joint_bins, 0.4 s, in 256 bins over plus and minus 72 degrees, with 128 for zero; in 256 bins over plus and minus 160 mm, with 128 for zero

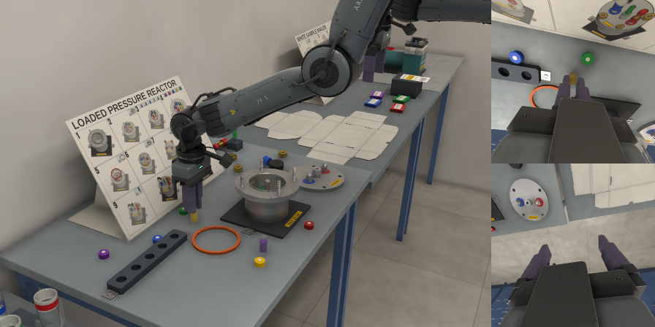R joints -40 12 -7 138 31 -98 -18, 200 -270 1100, 0 0 -100, 0 -100 0, 94. L joints 13 0 1 53 2 -66 -4, 467 250 865, 0 0 -100, -2 -100 0, 15. Torso joints 726. Base. Camera -163 1183 1510, 42 -80 -43, -88 -47 1

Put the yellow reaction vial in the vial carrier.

128 128 128 128 128 128 128 255 125 128 128 135 128 123 128 26 128 128 128 128
